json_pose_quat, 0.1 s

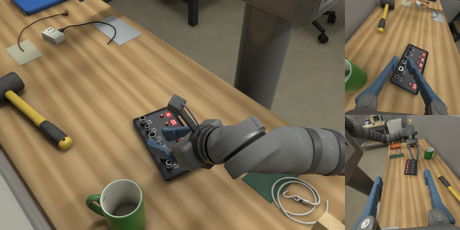R 392 -236 270, 6 89 -45, 100 -6 1, 124. L 528 96 82, 1 -78 -62, -100 -1 0, 26. Camera 799 434 634, -45 -50 -74, -72 70 -3
{"right": {"position": [0.392, -0.236, 0.270], "rotation": [0.357, -0.620, -0.584, -0.383], "gripper": 0.124}, "left": {"position": [0.528, 0.096, 0.082], "rotation": [0.306, 0.640, -0.634, 0.307], "gripper": 0.026}}

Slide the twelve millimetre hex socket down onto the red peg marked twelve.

{"left": {"position": [0.528, 0.096, 0.080], "rotation": [0.304, 0.638, -0.638, 0.306]}}
